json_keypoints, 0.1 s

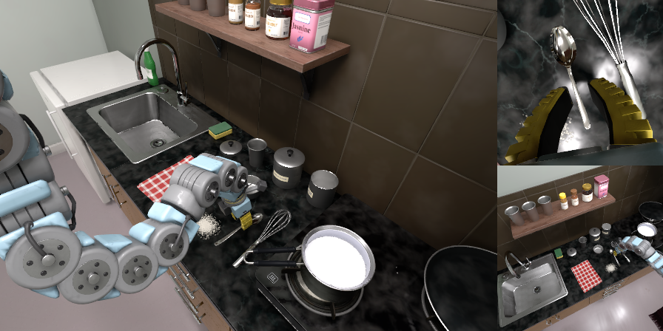R 510 -25 918, 19 -3 -98, -11 -99 1, 25. Base. Camera 158 -422 1633, 51 54 -67, 74 -67 2
{"arm": {"points": [486.6, -21.8, 1035.9, 512.1, -2.7, 918.1, 507.2, -47.1, 918.3]}, "base": [0.0, 0.0, 0.000]}

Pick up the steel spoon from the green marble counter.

{"arm": {"points": [454.7, -6.6, 1024.2, 487.4, 11.5, 908.1, 482.6, -31.9, 908.2]}}
